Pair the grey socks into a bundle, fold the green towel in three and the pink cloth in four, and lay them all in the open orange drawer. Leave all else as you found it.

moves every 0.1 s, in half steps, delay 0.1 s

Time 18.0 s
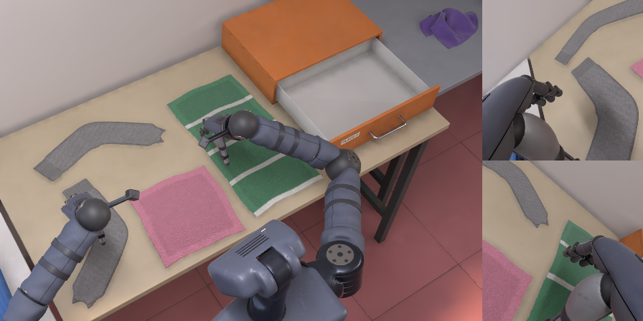C554 R498866525500600500446500584096t515488623i521606624m504606625r487607622l472604602e583855503 L423860459500600500554500416096t515512623i521394624m504394625r487393622l472396602e395842375

hold
R500496500 L500496500
R500486500e500486500 L500486500e500486500
R500474500e500472500 L500474500e500472500
R500462498e500462500 L502462500e500462500
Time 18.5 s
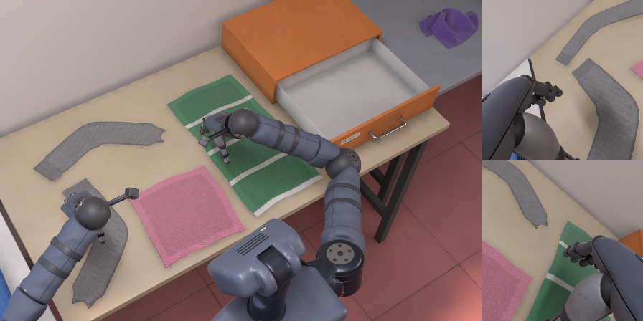C554 R498864525500600500446500584096t515488623i521606624m504606625r487607622l472604602e583854503 L423858459500600500554500416096t515512623i521394624m504394625r487393622l472396602e395841375

R500452498e498458500 L502452498e500458502
R500446500e496452500 L500446500e500454502
R500450500e498452500 L500450500e500452502
R500454500e500454500 L500454500e500454500
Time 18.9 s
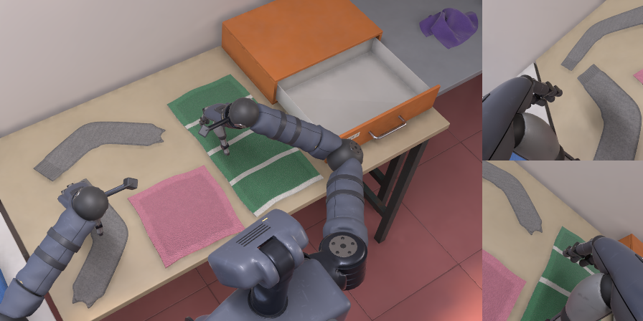C554 R498853525500600500446500584096t515488623i521606624m504606625r487607622l472604602e582845503 L423847459500600500554500416096t515512623i521394624m504394625r487393622l472396602e395832375

R502456500e502456500 L500456500e500456500
R502458500e502458500 L500458500e500456500
R500458500e500458500 L500458500e500458500
R500456500e500458500 L500456500e500458500
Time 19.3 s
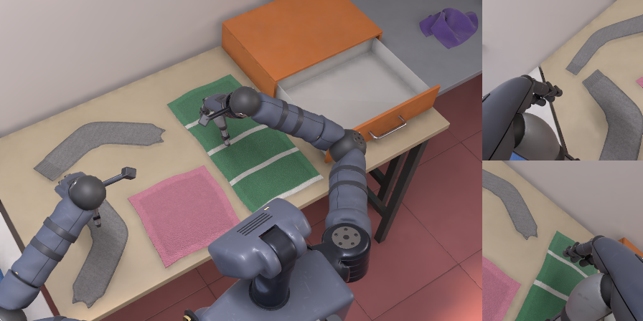C554 R498844525500600500446500584096t515488623i521606624m504606625r487607622l472604602e582835503 L423837459500600500554500416096t515512623i521394624m504394625r487393622l472396602e395822375

R500458500e500458500 L500458500e500458500
R500460500e500458500 L502460500e500458498
R500462500e500460500 L502460498e500460498
R500462500e500462500 L500460498e500462500
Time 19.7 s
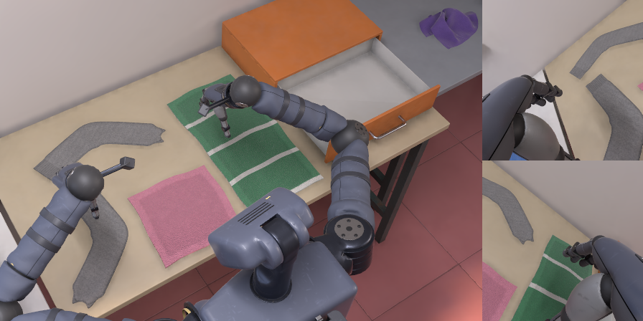C554 R498835525500600500446500584096t515488623i521606624m504606625r487607622l472604602e582826503 L423828459500600500554500416096t515512623i521394624m504394625r487393622l472396602e395812375

R500462500e500462500 L500462500e500462500
R500468500e502464500 L500468500e500464498
R500478500e504472498 L500480500e500472496
L500492500
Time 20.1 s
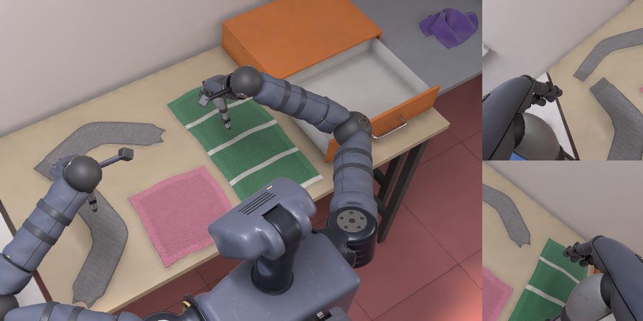C554 R498827525500600500446500584096t515488623i521606624m504606625r487607622l472604602e583818503 L423821459500600500554500416096t515512623i521394624m504394625r487393622l472396602e395804375

hold
hold
hold
hold
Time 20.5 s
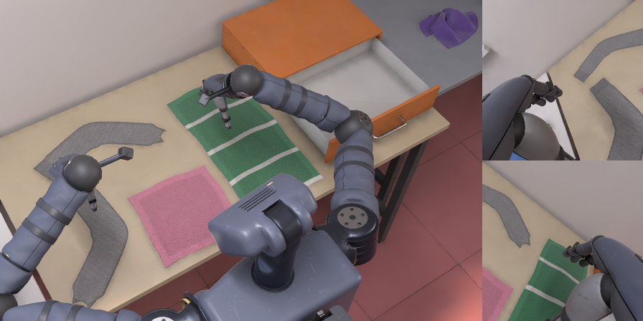C554 R498827525500600500446500584096t515488623i521606624m504606625r487607622l472604602e583816503 L423821459500600500554500416096t515512623i521394624m504394625r487393622l472396602e395803375

hold
Li499500500m500508500r500502501
Li497500500m500530494r500525500l501510505
Li495500500m501553474r501555484l504540505
Li495500500m502551453r502559458l507562483
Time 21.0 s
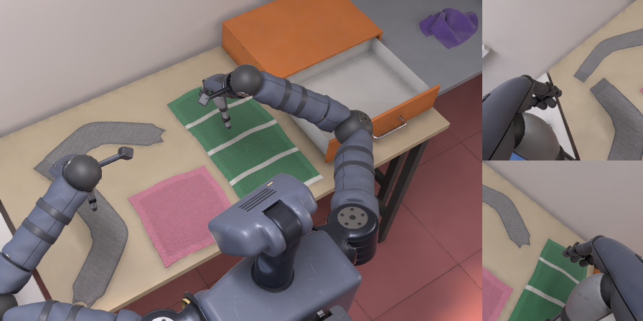C554 R498827525500600500446500584096t515488623i521606624m504606625r487607622l472604602e583816503 L423821459500600500554500416092t515512623i519394624m504415622r488409623l472402605e395803375

Lm502530457r502538446l506552457
Lm501509475r501513462l503524456
Ll500502475
Lr500500496l500499491
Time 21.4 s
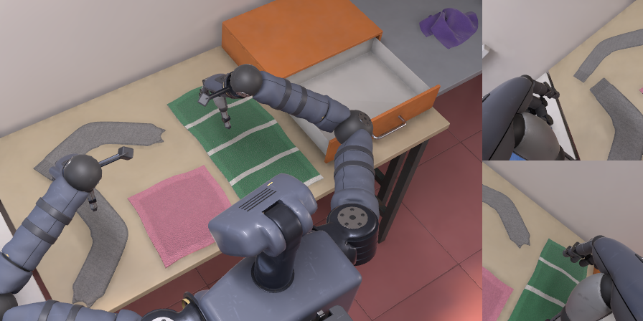C554 R498827525500600500446500584096t515488623i521606624m504606625r487607622l472604602e583816503 L423820459500600500554500416072t515512623i515395624m506456575r490460568l479462566e395803375

Ll500499497
Rm500499500
Ri498500500m500488501r500494501l500499500 Ll501500498
Ri496500500m500457488r500467498l502482507 Ll501500499
Ri495500500m502442464r502438474l505451500
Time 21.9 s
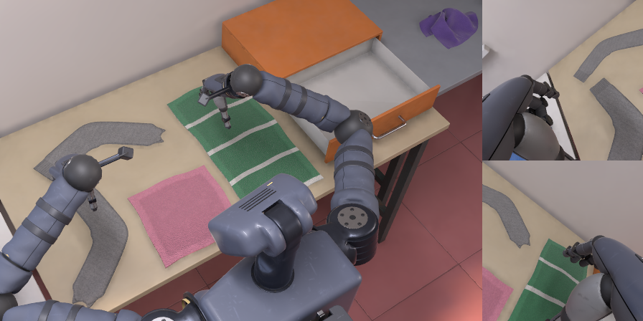C554 R498827525500600500446500584096t515488623i521606624m504603626r487605622l472604602e583816503 L423820459500600500554500416072t515512623i515395624m506456575r490460566l478461561e395803375

Rm502456455r502445453l507438474
Ri498500500m502480466r503470452l505457455
Rm501495485l503484459
Rm500498493l500499480
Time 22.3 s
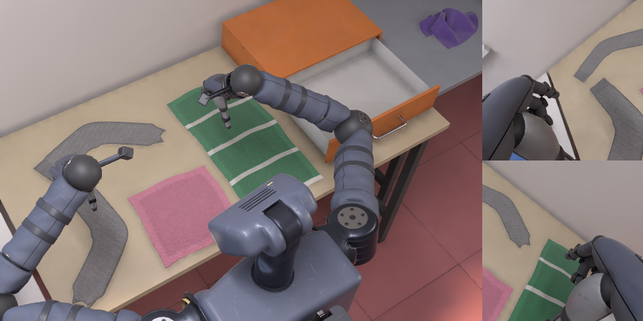C554 R498827525500600500446500584072t515488623i516604624m506545582r490541579l478539581e583816503 L423820459500600500554500416072t515512623i515395624m506456575r490460566l479461560e395803375

Rm500500495
Rr500500498l501500498
Rl501501499
Rr500500498
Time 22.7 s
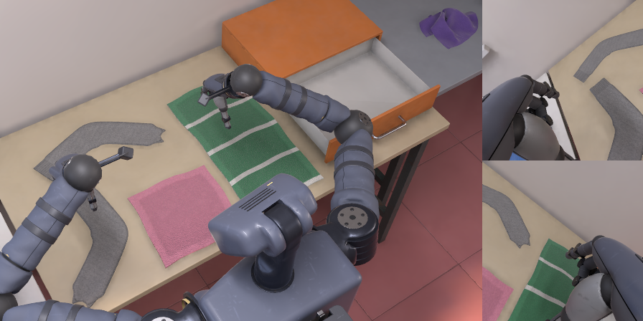C554 R498827525500600500446500584072t515488623i516605624m506544575r490540569l479538561e583816503 L423820459500600500554500416072t515512623i515395624m506456575r490460566l479461560e395803375

Rr500500498
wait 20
R494508505500490500500t500507502i500493502 L512510497500508500500t500493502i500513502
R487518509500480500500t500512501i500489501 L526522495500518500500t500488502i500517502
R483526514500474500500t500511501i500489501 L536532494500526500500t500489501i500515501
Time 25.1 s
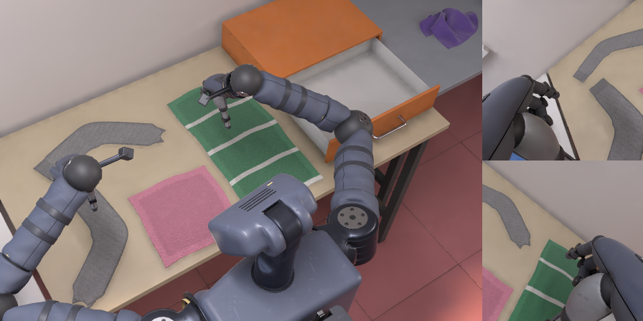C554 R498827525500600500445500584071t515488623i515605624m506544574r490540567l479539560e583816503 L423821459500600500553500416072t515512623i515395624m506456575r490460566l479461560e395803375

R478530516500468500500t500511500i500488500 L541536492500530500500t500489500i500511500
R476532519500464500500t500510500i500488500 L547540491500532500500t500491500i500510500
R476532519500464502500t500512500i500488500 L549542491500534500500t500490500i500504500
R476532521500464502500t500501500i500499500r500501499 L547542491500534498500t500490500i500504500
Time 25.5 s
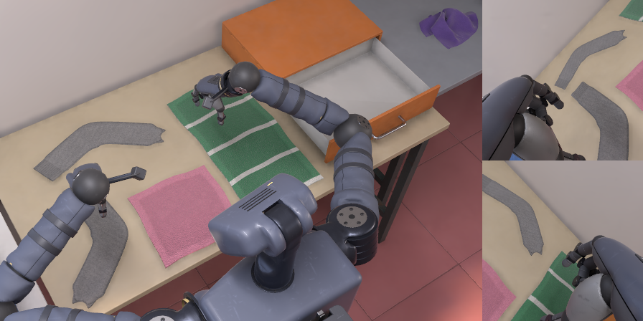C554 R493833529501600500426501567046t515504625i516587626m506544574r490540567l479539560e583820502 L433829457500600500533500406045t515496625i515416626m506456575r490460566l479461560e395807372

R476532521500464500500t500508500i500492500m500500499r500501498l500500499 L547542491500534498500t500498500i500504500m500500499
R476532519500464500500t500501500i500497500m501500500r500500499 L547542491500534500500t500490499i501515498m500500497r500499498l500500498
R476532517500464502500t500503500m501500500 L547542491500534500500t500498500i500501500m500501500r501500500l500500499
R476532519500464502500t500499500i499500500m500500501 L547540491500534500500t500498500m500500501
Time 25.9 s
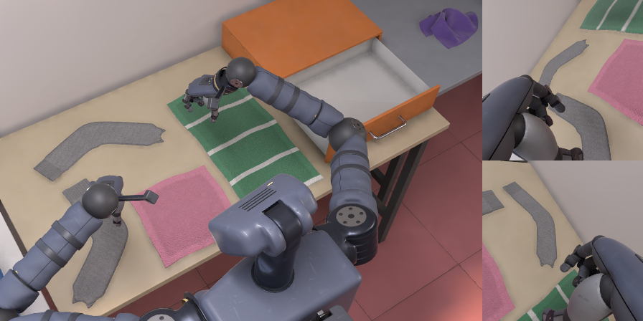C554 R488841533500600500411501545034t515512625i516579626m506544574r490540566l479539559e580823502 L443838455500600500507500400033t515488625i515424625m506456573r490460566l479461560e395812371

R476532519502464500500t500510499i500490499m499500499r500500499l500500499 L547540491500532498500r500500501l500500501
R480528516502468500500t500502500i499500500m499500500r500501500l500500501 L540534494500528498500
R481524514500472500500t500501500i500503500 L534530494500526500500
R485518512500478500500r500500501 L527524493500520500500
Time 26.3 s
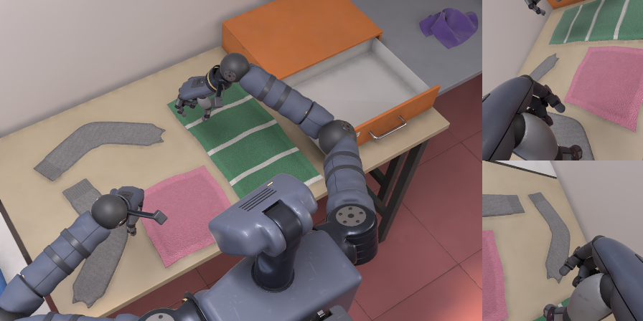C554 R482847537500600500402500520027t515517624i515574625m506543574r490540565l478539559e574825502 L453846453500600500484500401032t515486625i515421626m506456574r490460566l478461559e396817371

R491514507500484500500i500502500 L519516494500514500500
R496506502 L510508499
L504502500e498494500
hold
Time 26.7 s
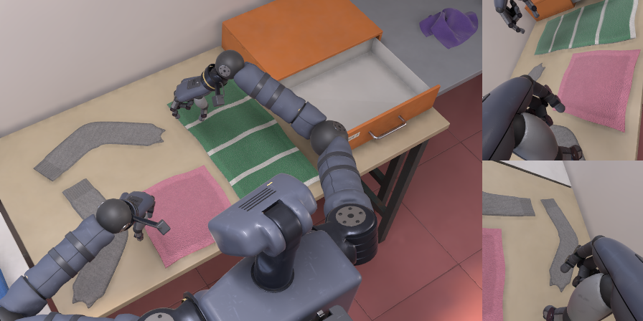C554 R480851539500600499400500508032t515514625i515579625m506543574r490540566l478539560e569825502 L457850452500600500473500404032t515486625i515421626m506456574r490460566l478461560e396819372

R500500500
hold
B502500496
B506500488
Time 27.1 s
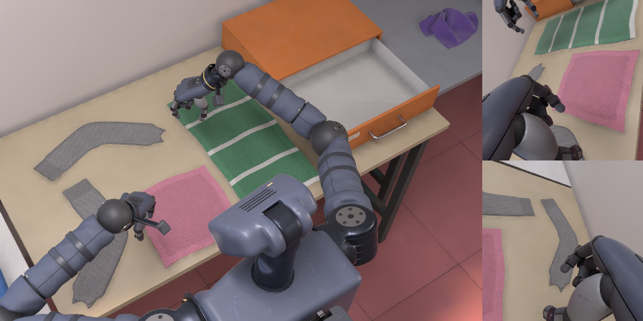C554 R480850539500600500400500508032t515514625i515579625m506543574r490540566l478539560e569826502 L457850452500600500473500404032t515486625i515421626m506456574r490460566l478461560e396818372

B510500478
R502502504 B514500469
L502502504 B518499461
L502500504500502500500 B522499453
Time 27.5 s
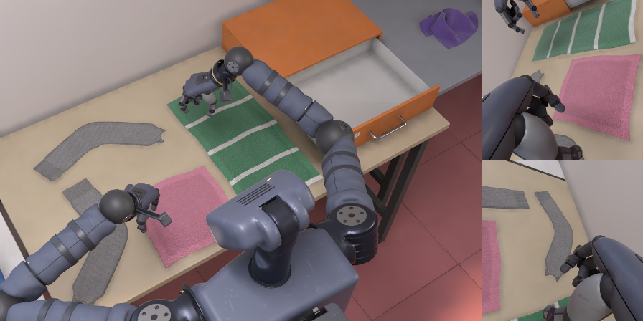C554 R487850545500600500401500514032t515514625i515579625m506543574r490540566l478539560e574826503 L460850460500600500468500405032t515486625i515421626m506456574r490460566l478461560e394818383

R502500502 B525499447
L500500502 B528499442
R502502502 B530498435
B533498429
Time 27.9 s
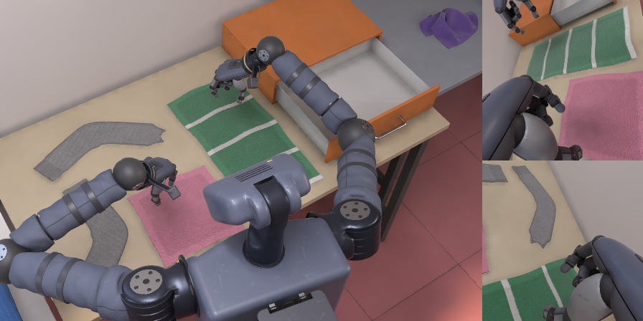C554 R509850559500600500404500529032t515514625i515579625m506543574r490540566l478539560e589826504 L469850480500600500453500412032t515486625i515421626m506456574r490460566l478461560e392818414

R504500502 L504500502 B535497425
B537497423
B537497421
B538497420
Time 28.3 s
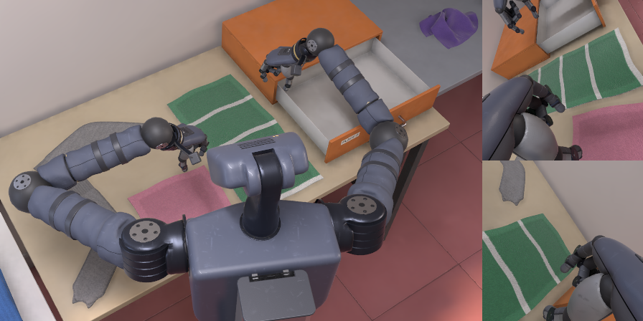C554 R545850574500600500414500550032t515514625i515579625m506543574r490540566l478539560e609826502 L487850505500600500434500425032t515486625i515421626m506456574r490460566l478461560e397818459

B538497418
B539497419
B538497420
B536497423
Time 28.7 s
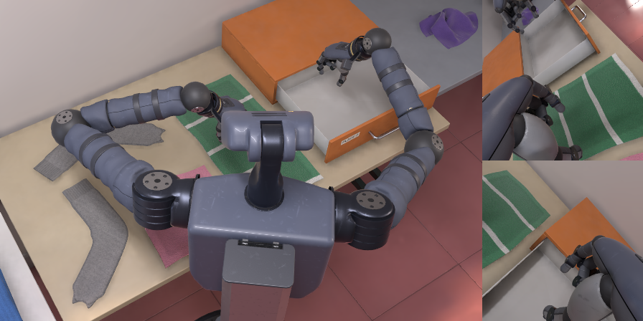C554 R586850580500600500428500570032t515514625i515579625m506543574r490540566l478539560e631826495 L513850528500600500418500443032t515486625i515421626m506456574r490460566l478461560e414818505

B535497426
B533497431
B530498436
B527498443
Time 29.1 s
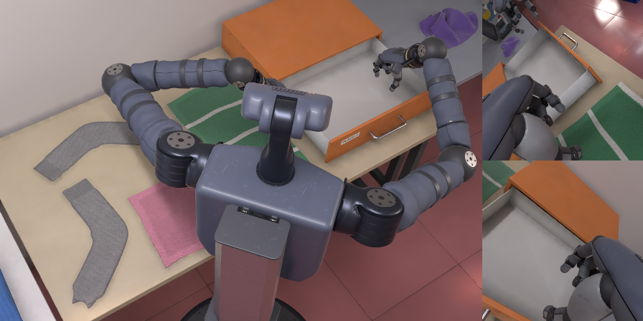C554 R624850577500600500446500584032t515514625i515579625m506543574r490540566l478539560e648826483 L541850543500600500407500464032t515486625i515421626m506456574r490460566l478461560e440818543

B525498449
R498498498 B522498455
L498498498 B518499463
B514499471
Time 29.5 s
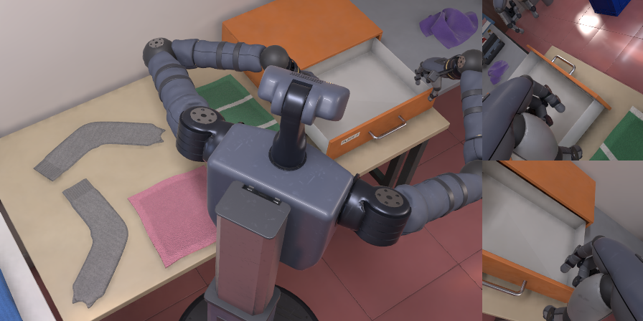C554 R650850569500600500461500592032t515514625i515579625m506543574r490540566l478539560e659826473 L563850549500600500402500479032t515486625i515421626m506456574r490460566l478461560e463818565

R496498500 B510499478
L496500498 B505499486
R496498500 L496500500
B500499502
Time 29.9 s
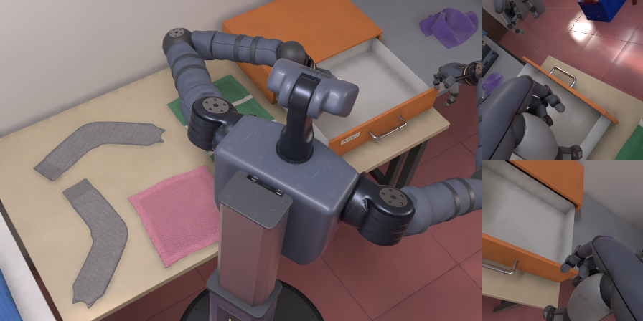C554 R660851566500600500467500594032t515514625i515579625m506543574r490540566l478539560e662826469 L572850551500600500401500486032t515486625i515421626m506456574r490460566l478461560e473818573

B500499509
B500499516
B500499523
R498500502 L498500500 B500499530
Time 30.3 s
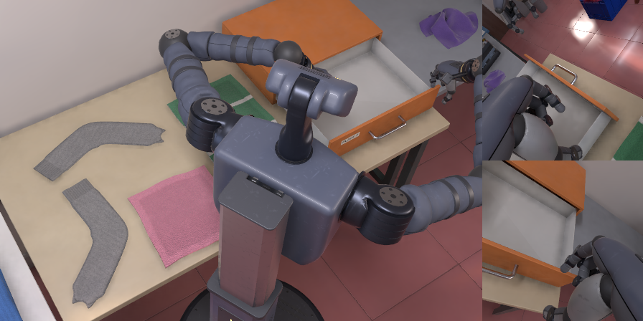C554 R657850568500600500464500593032t515514625i515579625m506543574r490540566l478539560e662826472 L569850551500600500401500483032t515486625i515421626m506456574r490460566l478461560e470818572

L498500498500498500500 B500499536
R496498500 B500499542
L498500500 B500499547
B500499553
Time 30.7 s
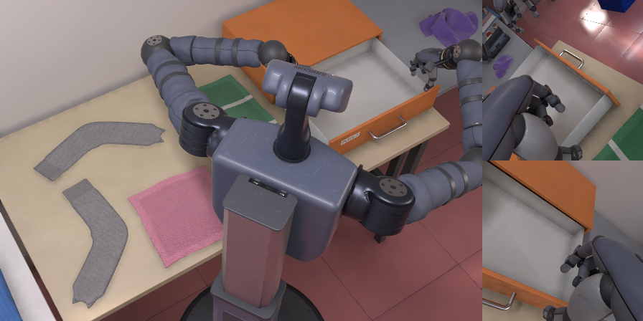C554 R643850581500600500455500589032t515514625i515579625m506543574r490540566l478539560e659826486 L558850554500600500404500472032t515486625i515421626m506456574r490460566l478461560e457818564

R498500500 B500499558
B501499563
R498500500502498500500 B501499567
B501499571
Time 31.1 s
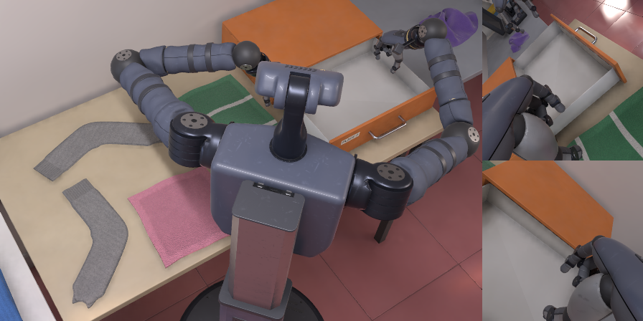C554 R619850598500600500440500580032t515514625i515579625m506543574r490540566l478539560e651826507 L539850557500600500410500456032t515486625i515421626m506456574r490460566l478461560e438818549

R498500500500500500500 B500499574
B500499577
L498498498 B501499579
B501499581
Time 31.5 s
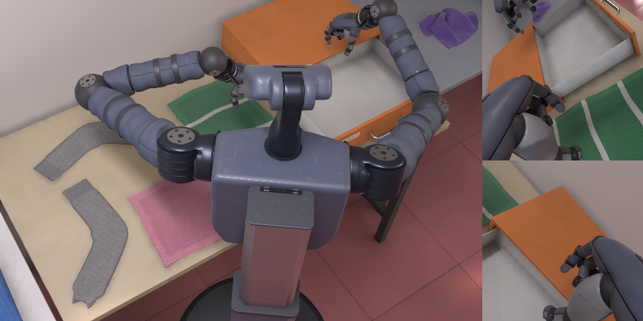C554 R584851613500600500423500564032t515514625i515579625m506543574r490540566l478539560e635826531 L515850555500600500422500437032t515486625i515421626m506456574r490460566l478461560e419818525

L500500500 B501499584
B501499585
B501499585
B501499586
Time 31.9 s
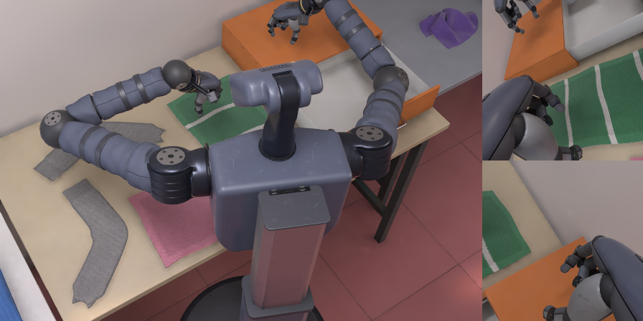C554 R542851620500600500410500543032t515514625i515579625m506543574r490540566l478539560e611826553 L489850548500600500440500420032t515486625i515421626m506456574r490460566l478461560e403818494

B501498585
B501498584
B501498583
B502498581
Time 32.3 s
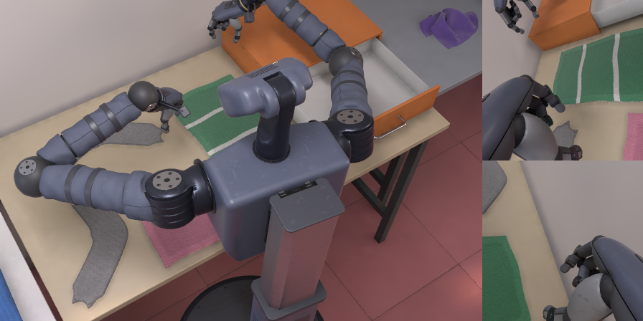C554 R498851616500600500402500519032t515514625i515579625m506543574r490540566l478539560e582826570 L466850533500600500463500407032t515486625i515421626m506456574r490460566l478461560e396818459

B502498578
B501498575
B501498572
B501498568
